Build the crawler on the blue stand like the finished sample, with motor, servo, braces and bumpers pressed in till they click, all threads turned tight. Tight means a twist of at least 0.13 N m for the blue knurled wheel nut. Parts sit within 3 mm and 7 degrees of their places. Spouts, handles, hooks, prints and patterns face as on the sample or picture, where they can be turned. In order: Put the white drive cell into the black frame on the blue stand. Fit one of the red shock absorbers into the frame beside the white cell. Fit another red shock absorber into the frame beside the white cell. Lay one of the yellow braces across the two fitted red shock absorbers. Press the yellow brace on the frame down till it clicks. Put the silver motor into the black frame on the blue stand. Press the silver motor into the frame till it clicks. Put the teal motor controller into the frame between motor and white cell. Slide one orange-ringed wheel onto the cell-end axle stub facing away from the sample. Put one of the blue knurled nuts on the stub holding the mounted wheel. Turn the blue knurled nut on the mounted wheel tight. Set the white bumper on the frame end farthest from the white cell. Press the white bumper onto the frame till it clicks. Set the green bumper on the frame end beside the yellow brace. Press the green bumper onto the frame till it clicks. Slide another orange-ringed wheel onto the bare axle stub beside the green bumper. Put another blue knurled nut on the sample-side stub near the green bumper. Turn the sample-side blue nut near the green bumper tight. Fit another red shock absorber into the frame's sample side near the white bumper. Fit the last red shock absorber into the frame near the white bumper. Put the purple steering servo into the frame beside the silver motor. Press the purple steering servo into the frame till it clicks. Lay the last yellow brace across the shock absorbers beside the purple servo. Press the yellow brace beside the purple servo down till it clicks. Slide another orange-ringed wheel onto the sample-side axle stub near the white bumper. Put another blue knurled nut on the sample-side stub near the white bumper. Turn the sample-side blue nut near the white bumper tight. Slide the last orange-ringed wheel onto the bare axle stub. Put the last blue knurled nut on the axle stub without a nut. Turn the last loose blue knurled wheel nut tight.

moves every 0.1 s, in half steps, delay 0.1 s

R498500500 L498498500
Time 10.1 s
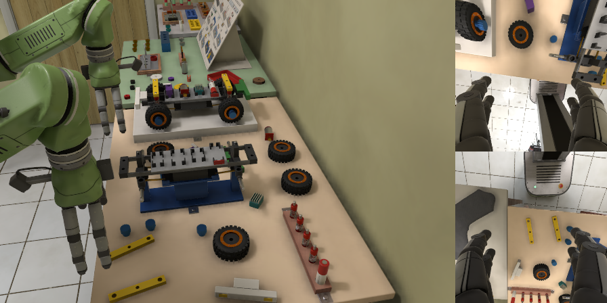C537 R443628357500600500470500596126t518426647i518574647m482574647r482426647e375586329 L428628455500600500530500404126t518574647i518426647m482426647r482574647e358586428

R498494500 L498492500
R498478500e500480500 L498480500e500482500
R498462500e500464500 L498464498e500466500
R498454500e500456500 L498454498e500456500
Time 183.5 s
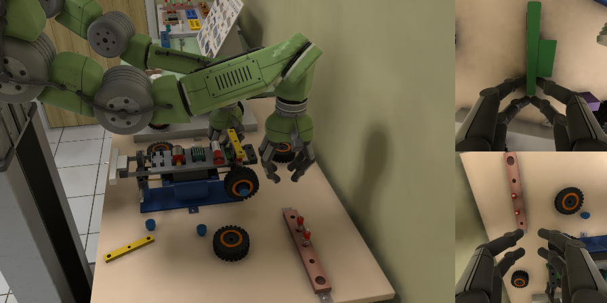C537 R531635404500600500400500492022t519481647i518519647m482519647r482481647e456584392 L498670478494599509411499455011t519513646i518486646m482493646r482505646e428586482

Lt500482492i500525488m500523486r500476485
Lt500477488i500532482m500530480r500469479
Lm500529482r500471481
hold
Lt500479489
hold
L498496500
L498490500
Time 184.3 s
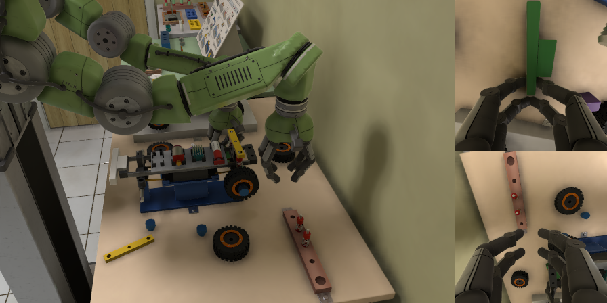C537 R531635404500600500400500492022t519481647i518519647m482519647r482481647e456584392 L498670478495599509411499455009t519512646i518487646m482494645r482504645e428586482

L500480502
L504470504500502500500
L509466511500508500500
L516472520498526500500
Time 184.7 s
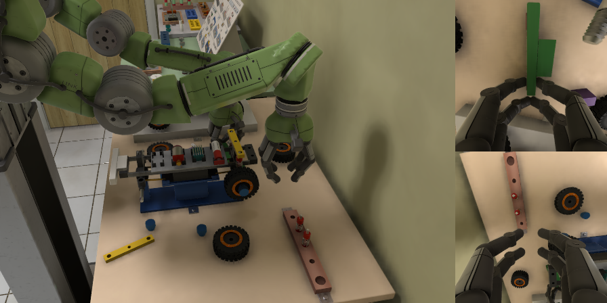C537 R531635404500600500400500492022t519481647i518519647m482519647r482481647e456584392 L499666479495599510410499456009t519512646i518487646m482494645r482504645e428584482

L526478528498544500500
L531490533500556500500
L533500535500562498500
L531510533500562498500
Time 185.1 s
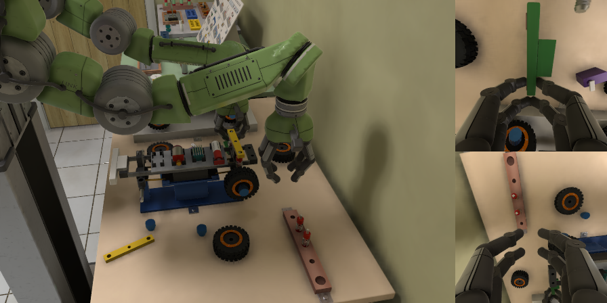C537 R531635404500600500400500492022t519481647i518519647m482519647r482481647e456584392 L505662485498599510401499488009t519512646i518487646m482494645r482504645e431585483

L528518529502558498500
L518524522502546500500
L509528513500532500500
L503522506500518498500
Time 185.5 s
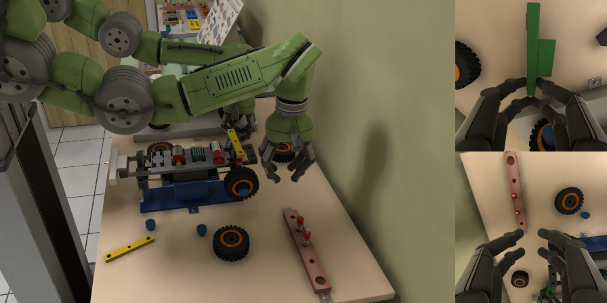C537 R531635404500600500400500492022t519481647i518519647m482519647r482481647e456584392 L510667491502599510403499525009t519512646i518487646m482494645r482504645e434587484

L500514502500508498500t500484493i500524488m500522488r500477487
L500506500t500494498i500509497m500508497r500492497
L498504500t500501500i500499500m500499500r500501500
Lt500501500m500499500r500501500
